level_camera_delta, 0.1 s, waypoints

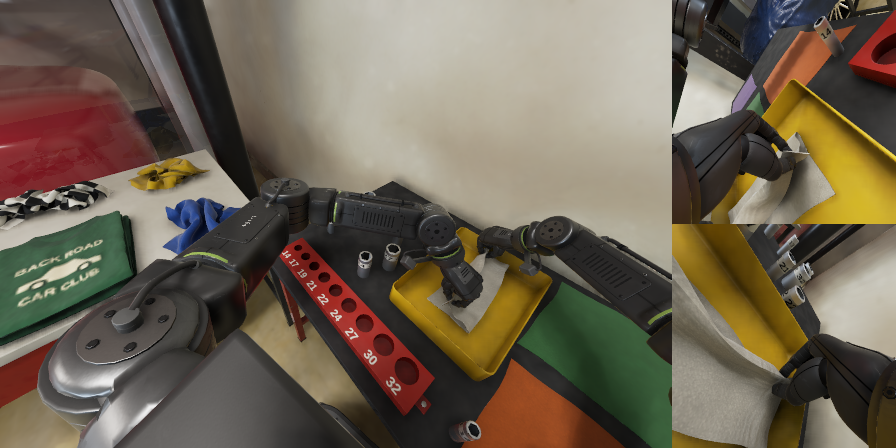R 417 500 400, 20 97 17, -63 0 78, 0, tips 11 30 104, 14 42 105, 6 38 53, -9 36 47, -19 35 42. L 264 476 248, 14 99 10, -62 1 78, 0, tips 12 -32 103, 15 -45 104, 6 -38 52, -8 -36 47, -18 -35 43. Base. Head 36 44. Camera 540, 0 69 72, 100 0 0

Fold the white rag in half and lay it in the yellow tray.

R502507504500500500500t503515495i502487494m500500500r500500500l500500500 L487525518501500500500t502489496i502512495r500501500l500500500 B500501500
